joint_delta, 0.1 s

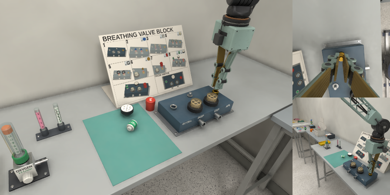R joints 31 50 78 0 52 74, 818 -479 104, 0 0 -100, -97 26 0, 11. Torso joints 145. Base. Camera 367 147 512, 70 -43 -57, -50 -86 4

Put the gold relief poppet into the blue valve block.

R500504503500493500498 B500500500
